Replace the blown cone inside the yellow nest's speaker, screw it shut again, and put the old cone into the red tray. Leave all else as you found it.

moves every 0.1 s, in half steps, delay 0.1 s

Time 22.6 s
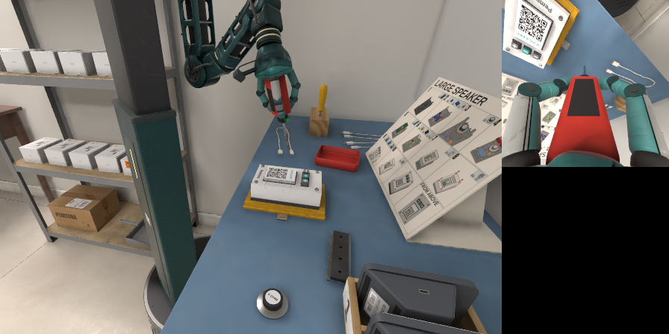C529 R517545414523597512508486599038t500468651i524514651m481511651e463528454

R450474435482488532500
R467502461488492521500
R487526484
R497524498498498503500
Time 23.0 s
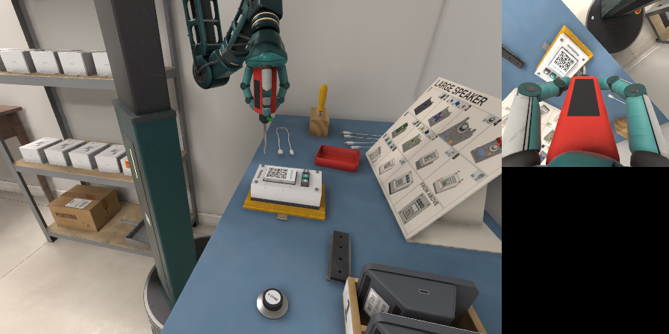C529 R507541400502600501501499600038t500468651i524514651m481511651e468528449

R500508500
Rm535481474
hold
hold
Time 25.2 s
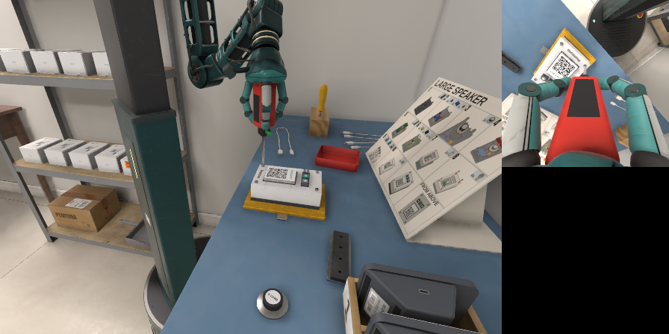C529 R507549399501600500500500600038t500469651i524514651m481511651e465528452

hold
hold
hold
hold
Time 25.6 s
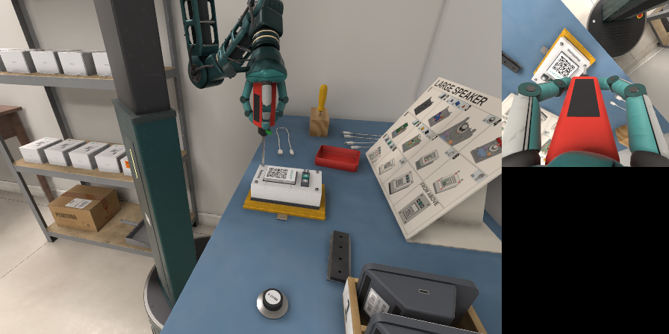C529 R507549399501600500500500600038t500469651i524514651m481511651e465528452

hold
R500512500
hold
hold
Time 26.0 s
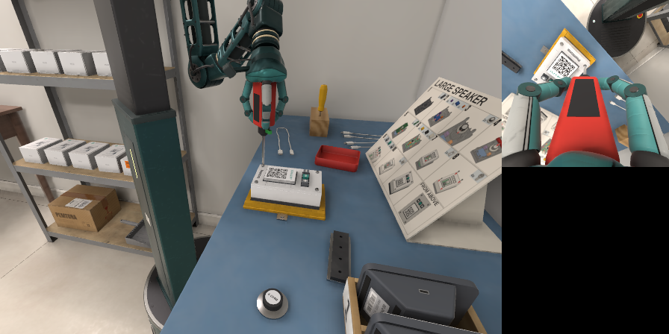C529 R507548399501600500500500600038t500469651i524514651m481511651e465528452

hold
hold
hold
hold
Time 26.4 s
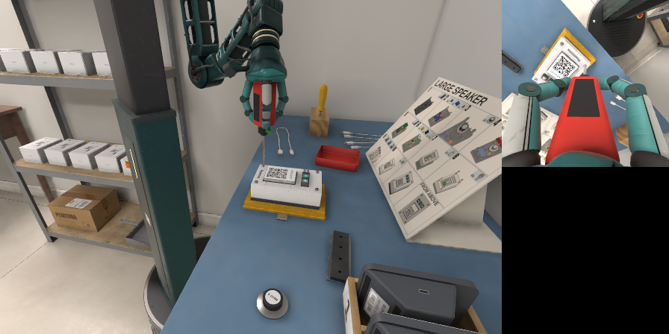C529 R507548399501600500500500600038t500469651i524514651m481511651e465528451

hold
hold
hold
R500512500
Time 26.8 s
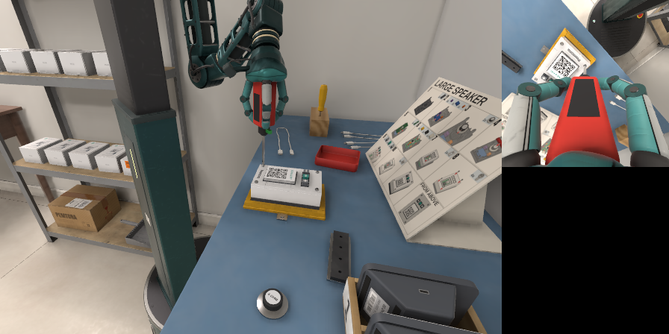C529 R507548399501600500500500600038t500469651i524514651m481511651e465528451

R501502498
R501492498
R501482498
R499476494500502500500
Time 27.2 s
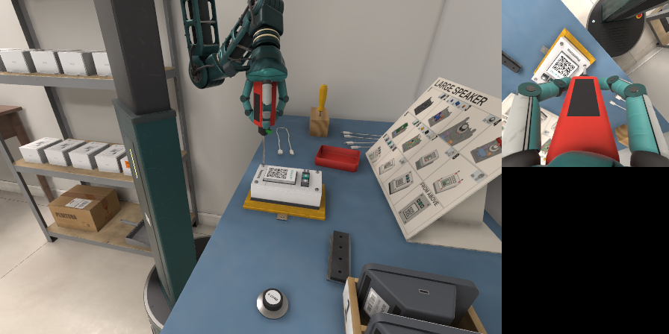C529 R507548399501600500500500600038t500469651i524514651m481511651e466528451

R493476474500506500500
R485482448500512500500
R481492427500516500500
R480502418500516500500
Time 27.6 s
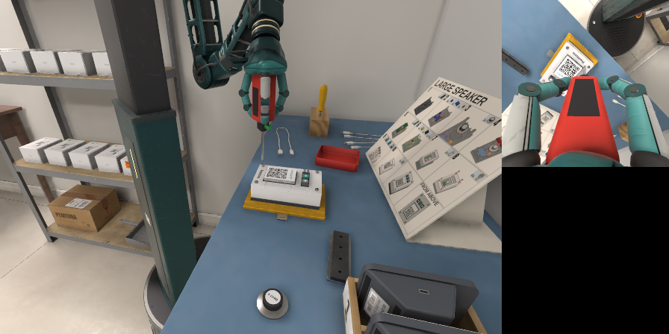C529 R506544393501600500505500600038t500469651i524514651m481511651e470528446

R485510435498512499500
R489514459497508500500
R495508483
hold
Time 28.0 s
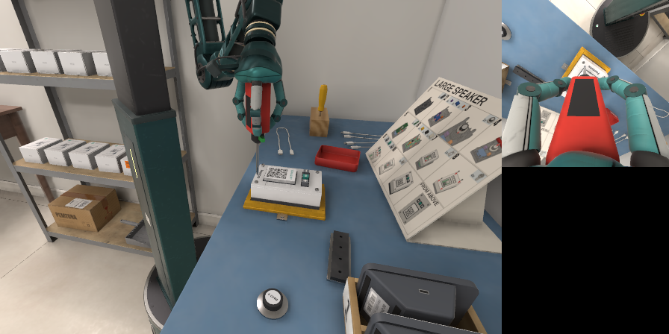C529 R502546379501600501514499599038t500469651i524514651m481511651e472527440

hold
hold
hold
R500502500
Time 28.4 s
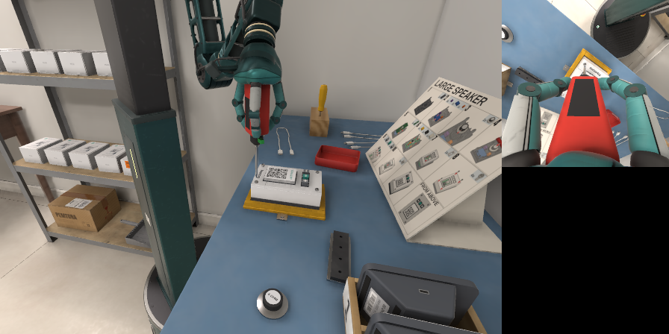C529 R502546379501600500514500599038t500469651i524514651m481511651e472527440

R500514500
R500526503
R500532503
R502530501
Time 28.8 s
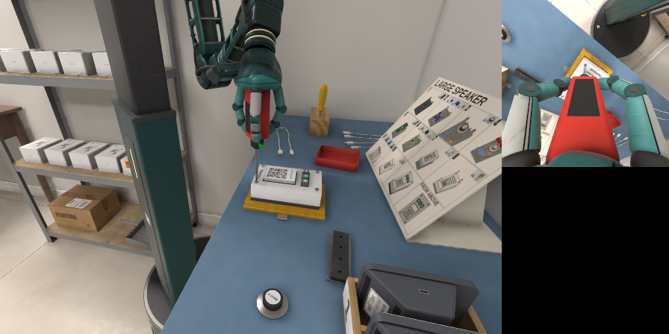C529 R502549379501600500514500599038t500469651i524514651m481511651e471527441

R502532501
hold
hold
hold
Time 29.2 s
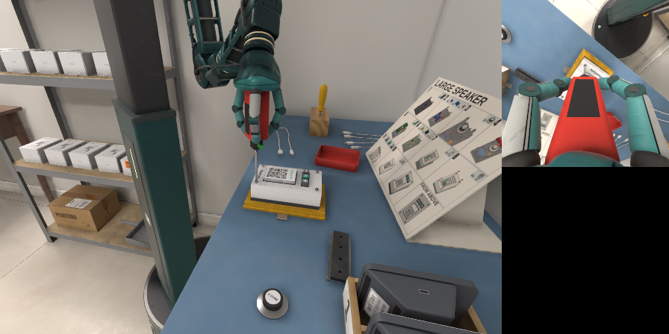C529 R502549379501600498514502599038t500469651i524514651m481511651e471527442

R503528500
R502520501
R502516501
R501516498
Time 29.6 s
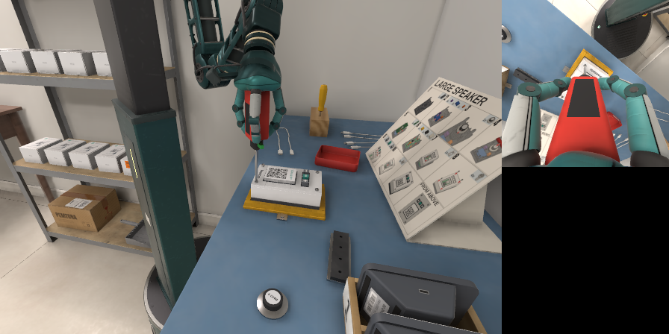C529 R502549379501600499514501599038t500469651i524514651m481511651e472527441

R500514500
hold
R502514501
hold
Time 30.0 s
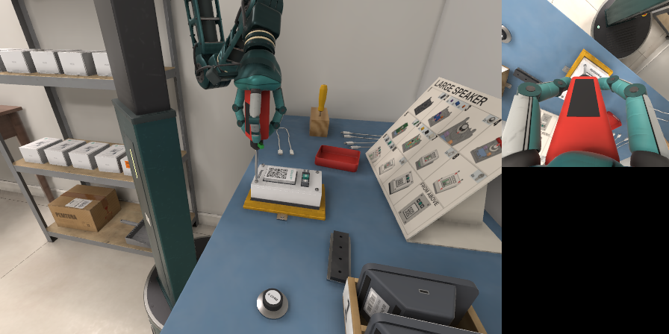C529 R502549379501600499514501599038t500469651i524514651m481511651e472527441

hold
hold
hold
R500514500
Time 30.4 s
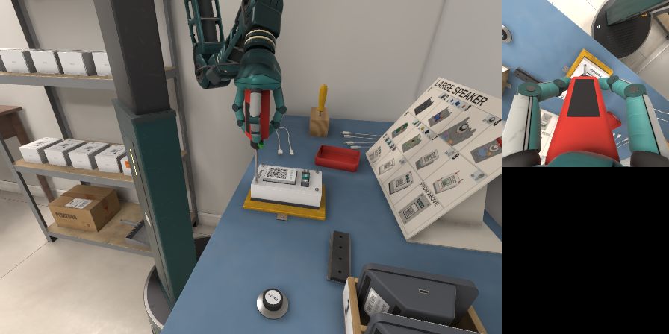C529 R502548379501600499514501599038t500469651i524514651m481511651e472527441

hold
R502514501
R502512501
hold
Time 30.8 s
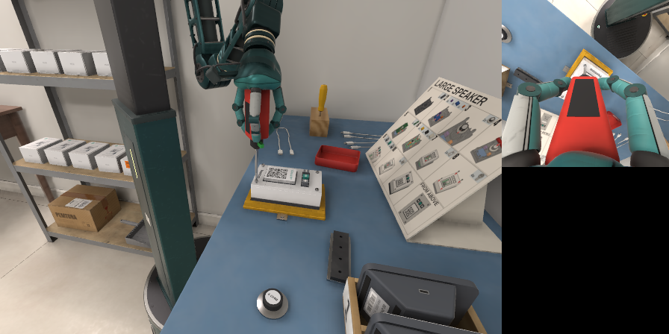C529 R502548379501600499514501599038t500469651i524514651m481511651e472527441

R500514500
hold
hold
hold
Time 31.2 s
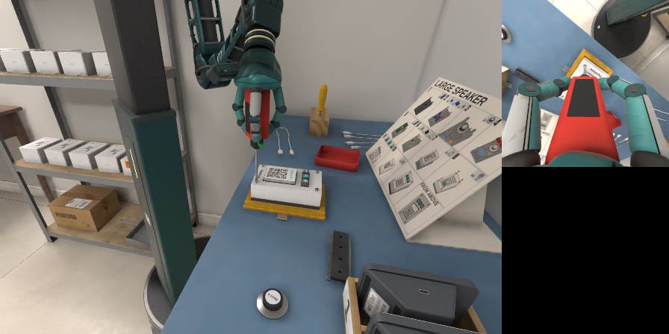C529 R502548379501600499514501599038t500469651i524514651m481511651e472527441

hold
hold
hold
R502512501
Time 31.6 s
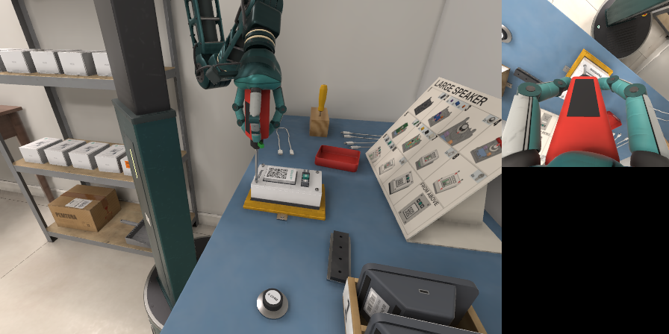C529 R502548379501600499514501599038t500469651i524514651m481511651e472527441

R500502500
R500492497
R500484497
R504476498
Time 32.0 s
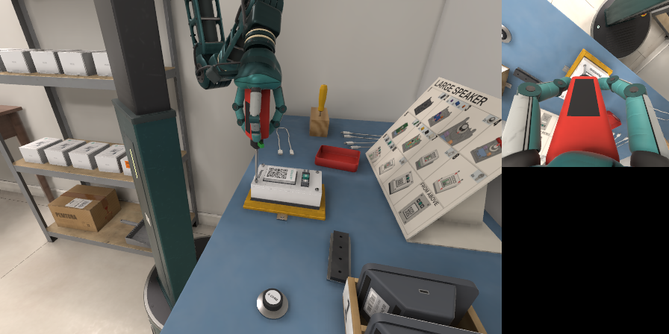C529 R502548379501600500514500599038t500469651i524514651m481511651e472527441

R521476496
R543478491
R565488485
R582498480
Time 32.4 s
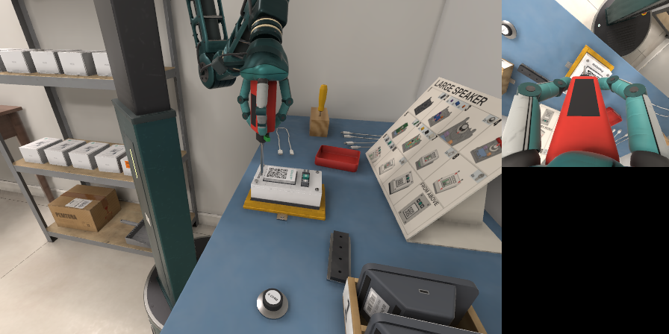C529 R507543378501600500514500599038t500469651i524514651m481511651e476525437

R590502479
R589502481
R579500483
R570500486
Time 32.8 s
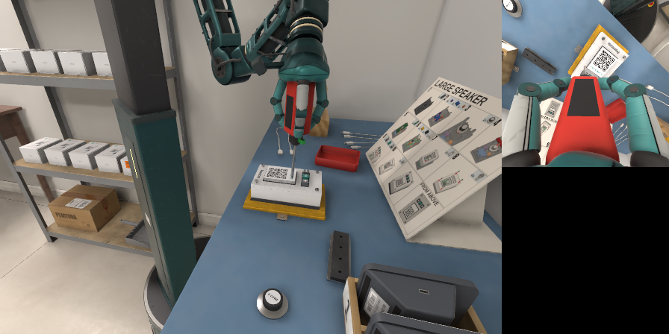C529 R525544373500600500514500599038t500469651i524514651m481511651e487521430

R551506490
R532512492
R515510497
R503502500
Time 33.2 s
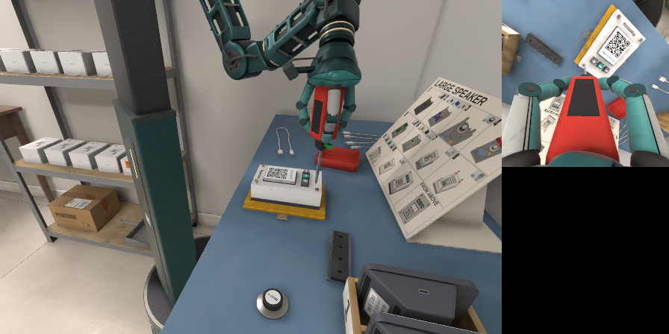C529 R537546371500600500514500599038t500469651i524514651m481511651e494517427

hold
hold
hold
hold
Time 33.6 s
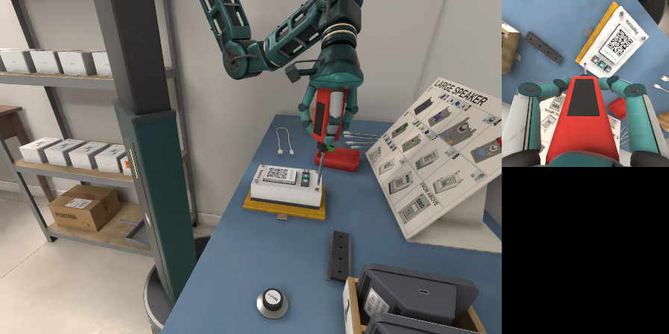C529 R537546371501600500514500599038t500469651i524514651m481511651e494517427

R500500500
R499510502
R497522500
R497530500
R500528500
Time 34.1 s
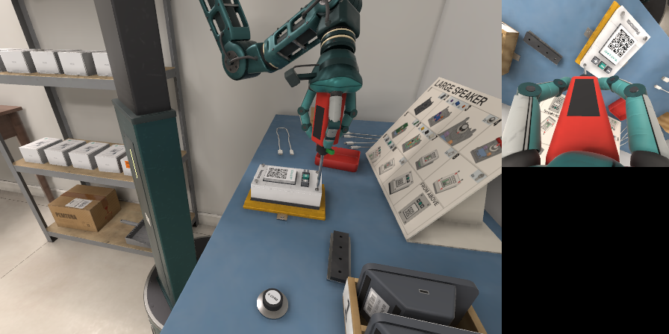C529 R537549371501600500514500599038t500469651i524514651m481511651e493518428

R500530500
hold
hold
hold
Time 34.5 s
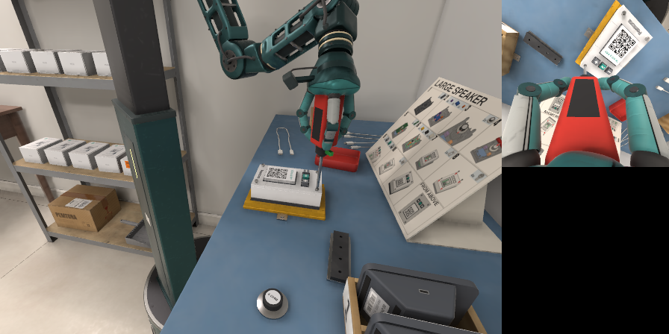C529 R537549371502600499514501599038t500469651i524514651m481511651e493518427

R500528500
R500522500
R502518501
R502516501
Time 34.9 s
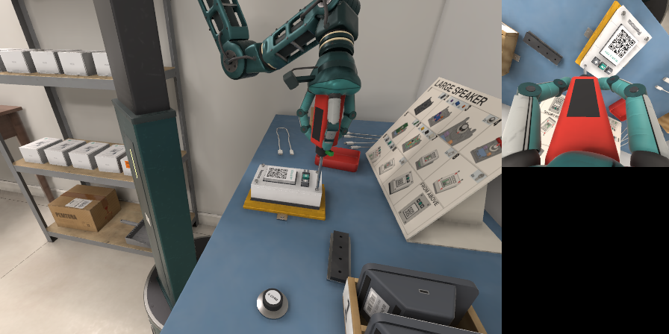C529 R537549371501600499514500599038t500469651i524514651m481511651e493518427

R500516500500500500500
hold
hold
hold
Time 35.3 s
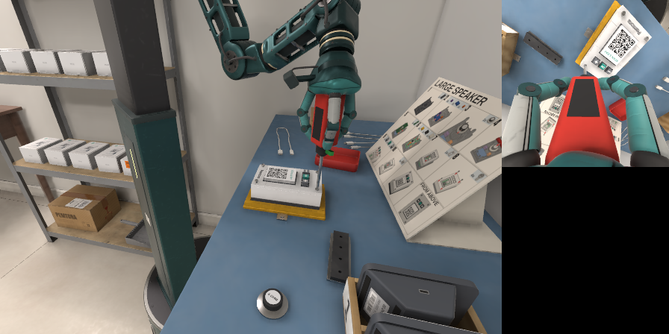C529 R537549371501600499514500599038t500469651i524514651m481511651e493518427

hold
hold
R502516501
hold
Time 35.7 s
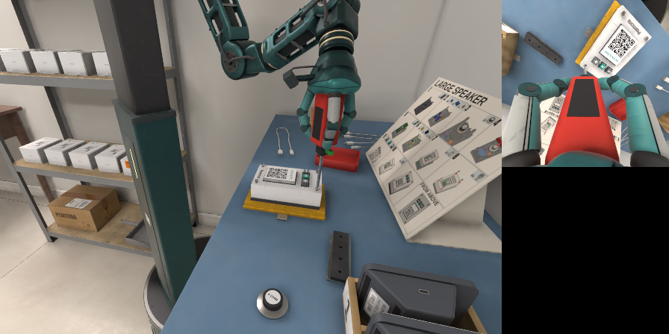C529 R537548371501600499514500599038t500469651i524514651m481511651e493518427

hold
R500516500
hold
hold
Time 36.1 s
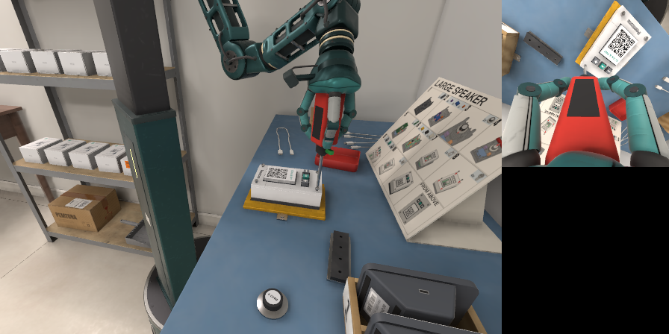C529 R537548371501600499514501599038t500469651i524514651m481511651e493518427

R500516500
hold
hold
hold
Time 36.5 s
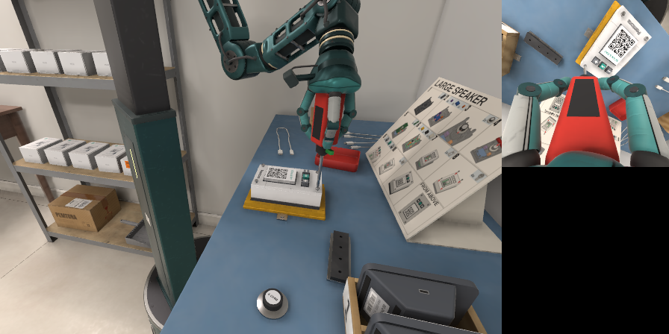C529 R537548371501600499514501599038t500469651i524514651m481511651e493518427

hold
hold
R500514500
R501504498
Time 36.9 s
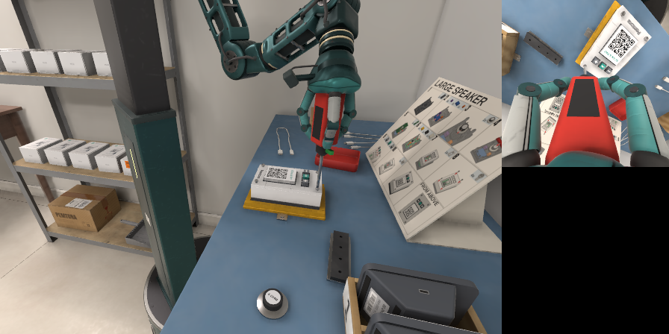C529 R537548371501600499514501599038t500469651i524514651m481511651e493518427

R501494498
R501484498
R502476504500498500500
R505476529500488500500
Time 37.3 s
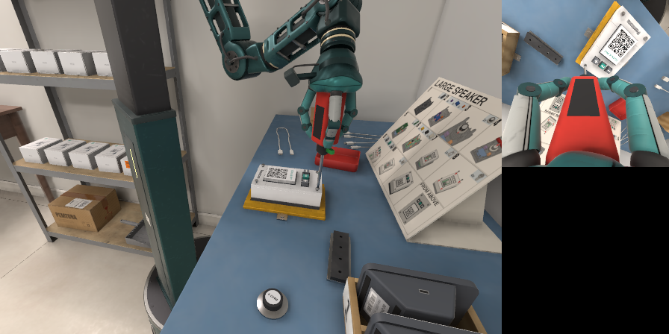C529 R537547370501600500514500599038t500469651i524514651m481511651e494518427

R509482556500478500500
R514492580500470500500
R517500585500468500500
R515510568500474500500
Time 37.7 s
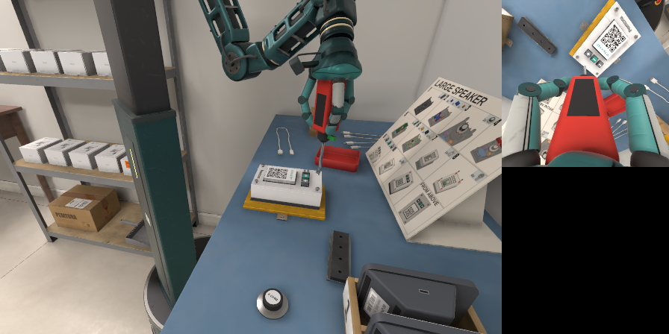C529 R539544380501600500500500600038t500469651i524514651m481511651e492520432

R509514543500484500500
R505510519501492498500
R501504506
hold
